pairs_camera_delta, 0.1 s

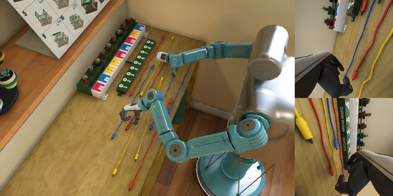R 111 -245 1639, 29 -11 95, -91 -33 23, 11, tips 17 28 107, 18 66 108, 6 43 74. L -100 130 1373, -23 89 39, 91 34 -25, 11, tips 18 -28 106, 18 -65 107, 6 -44 75. Base. Camera 2035, 0 -58 -81

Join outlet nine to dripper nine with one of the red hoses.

R: position x=+0 y=+3 z=+5 rotation rx=+0.0 ry=-0.3 rz=-0.4 grip=-1 thumb thumb_x=+0 thumb_y=+0 thumb_z=+0 index index_x=+0 index_y=+0 index_z=+0 middle middle_x=+0 middle_y=+0 middle_z=+0 | L: position x=+0 y=+3 z=+5 rotation rx=+0.1 ry=+0.1 rz=+0.2 grip=+1 thumb thumb_x=+0 thumb_y=+0 thumb_z=+0 index index_x=+0 index_y=-1 index_z=+0 middle middle_x=+0 middle_y=+0 middle_z=+0 | base forward=+0 left=+0 turn_left=+0.0
